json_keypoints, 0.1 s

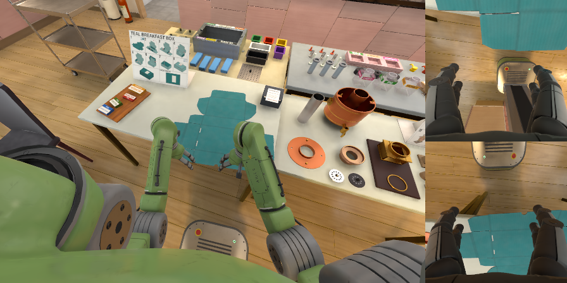R 387 -32 905, 0 0 -100, 0 100 0, 126, tips 18 -74 147, 18 74 147, -18 74 147, -18 -74 147. L 386 248 854, 0 0 -100, 0 -100 0, 126, tips 18 74 147, 18 -74 147, -18 -74 147, -18 74 147. Base. Camera 99 15 1555, 52 11 -85, 21 -98 0
{"right": {"points": [387.1, -31.7, 1025.1, 386.8, -104.7, 905.1, 386.9, 41.4, 905.1], "thumb": [18.4, -73.8, 146.7], "index": [18.4, 73.6, 146.7], "middle": [-18.4, 73.6, 146.7], "ring": [-18.4, -73.6, 146.7]}, "left": {"points": [386.0, 248.3, 974.5, 385.8, 175.2, 854.5, 385.8, 321.3, 854.5], "thumb": [18.4, 74.0, 146.6], "index": [18.4, -74.1, 146.5], "middle": [-18.4, -74.1, 146.5], "ring": [-18.4, 74.1, 146.5]}, "base": [0.0, 0.0, 0.000]}

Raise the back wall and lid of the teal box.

{"right": {"points": [387.5, -30.9, 1025.0, 387.3, -103.9, 905.0, 387.4, 42.2, 905.0]}, "left": {"points": [386.3, 249.0, 974.0, 386.2, 176.0, 854.0, 386.2, 322.1, 854.0]}, "base": [21.9, 51.2, -0.035]}
